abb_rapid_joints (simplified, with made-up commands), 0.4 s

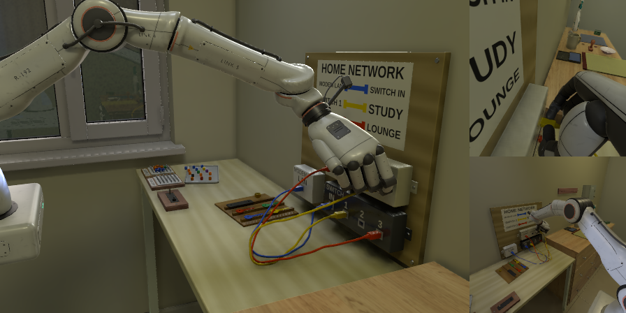R joints 14 50 63 -63 55 105, 853 -309 172, 46 -4 -89, -11 -99 -1, 0, tips 21 52 153, 26 83 156, 9 64 89, -14 61 79, -31 60 71. Torso joints 529. Base. Camera 262 -917 462, 38 89 -26, 92 -40 0
MoveAbsJ [13.7,49.9,62.7,-62.6,54.6,105.1], v10, fine, tool0;
g_MoveTo 0.4;
Set_thumb [20.8,51.8,153.2];
Set_index [25.6,82.6,155.9];
Set_middle [9.1,64.4,88.9];
Set_ring [-14.2,61.0,78.9];
Set_little [-31.4,59.8,71.4];
Set_torso [528.7];
Set_base [0.0,0.0,0.0];

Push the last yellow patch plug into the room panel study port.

MoveAbsJ [14.5,48.1,65.9,-61.1,49.5,104.1], v40, fine, tool0;
g_MoveTo 0.0;
Set_thumb [26.5,67.5,146.4];
Set_index [28.7,67.3,147.7];
Set_middle [9.2,64.3,89.0];
Set_ring [-14.3,60.9,78.6];
Set_little [-31.3,59.8,71.3];
Set_base [0.4,-0.1,0.0];
